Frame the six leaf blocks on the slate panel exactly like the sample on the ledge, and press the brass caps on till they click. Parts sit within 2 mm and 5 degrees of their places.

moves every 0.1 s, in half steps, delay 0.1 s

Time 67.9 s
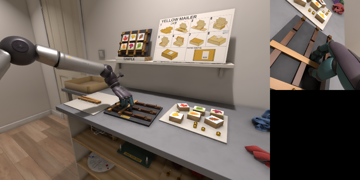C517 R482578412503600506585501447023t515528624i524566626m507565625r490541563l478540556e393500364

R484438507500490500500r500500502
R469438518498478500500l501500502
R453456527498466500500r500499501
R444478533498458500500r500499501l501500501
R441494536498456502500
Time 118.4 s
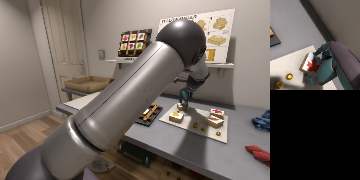C517 R566576416500600500504500600045t515506624i515588626m507544574r490541566l478539560e518499320

hold
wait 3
R496498499
hold
hold
hold
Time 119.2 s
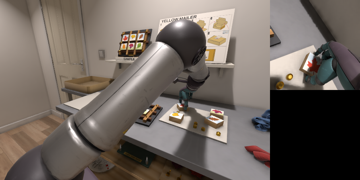C517 R565576417500600500504500600045t515506624i515588626m507544574r490541566l478539560e518499320

Rt500505500i500496500
hold
Rt500505500
Rt500504500i500496500
Rt500504500i500496500
Ri500496500
Rt500499500i500500499
Rt501505500i501494500m500500499l501500499
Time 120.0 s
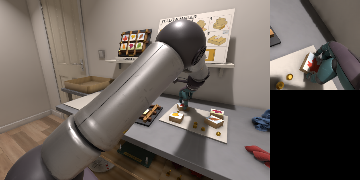C517 R565576417500600500504500600035t515512624i515582626m507544574r490541566l478539560e518499320

Rt501512499i501488499m500500497r500500497l501500497
Rt501518498i501483498
R498496498m500500497r500500497l501500497
R498476498t501519497i502482497m500500497r500500497l501501497
R496456499i502482497m500500497
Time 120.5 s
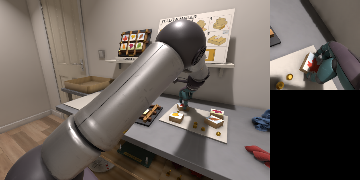C517 R565576417500600500504500600033t515514624i515580625m507544571r490541563l479539557e518499320

R474438505500504500500m500500497r500500497l500500498
R449438509500508500500m500500497l500500498
R415456514500512500500m500500497r500501497l500500498
R394476518500516500500
R381492519500518500500m500500497r500501498l500501498
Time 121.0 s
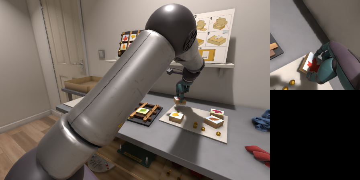C517 R558565418500600500509500600032t515514624i515580625m507544566r490541559l479540553e511491319

R379496519500520500500
R379496521500518500500
R379496521500518500500m500501499r499501499l500501499
R379498521500518500500
R379498521500518500500
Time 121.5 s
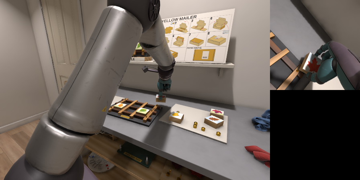C517 R530564423500600500523500597032t515514624i515580625m507544563r490542556l478541551e492480321

R379496521500518500500
R379496521500520500500
R379496519500520500500
R379496519500520500500
R379498519500518500500
